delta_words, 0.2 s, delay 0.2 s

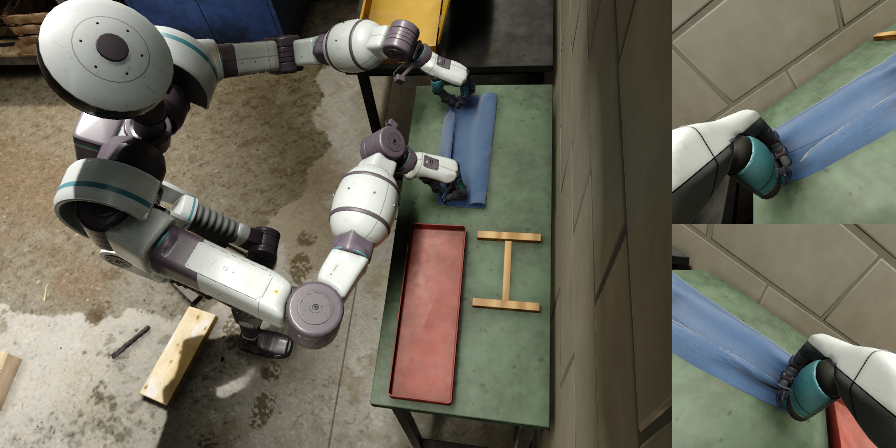R 3 1351 863, 7 100 -2, 98 -7 -18, 0, tips 23 52 151, 29 71 153, 6 70 153. L 56 1352 1160, 7 100 -2, -98 7 18, 0, tips 22 -51 150, 30 -70 153, 6 -71 153. Base. Camera 2190, -18 85 50, 98 21 0

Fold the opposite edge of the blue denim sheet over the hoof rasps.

R right 2 down 5 near 1 tipaway 0t502521492i500483494m500493497 L right 2 down 5 tipaway 0t502482493i499514495m500506498 B500500500
